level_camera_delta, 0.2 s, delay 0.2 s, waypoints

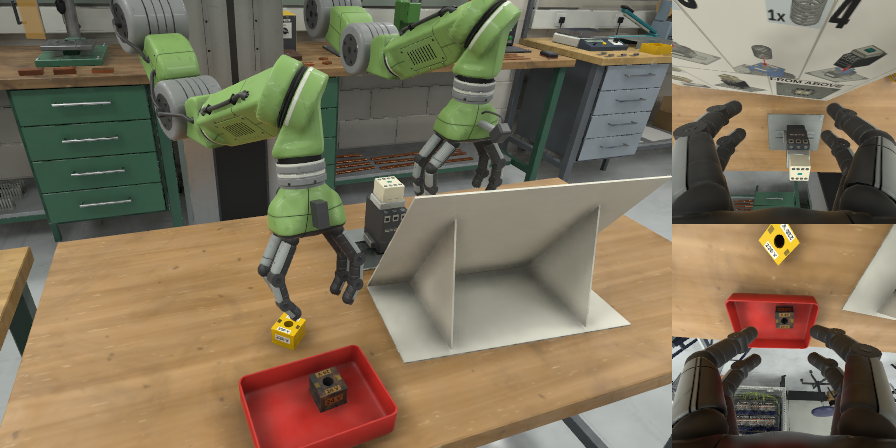R -12 385 471, 13 96 -26, 89 0 45, 58, tips 19 -37 147, 18 37 147, -18 37 147, -18 -37 146. L 209 326 690, 0 100 1, -95 1 -32, 95, tips 19 55 146, 18 -55 147, -18 -55 147, -18 55 147. Base. Camera 536, 2 50 86, 100 -4 0

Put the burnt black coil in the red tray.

done
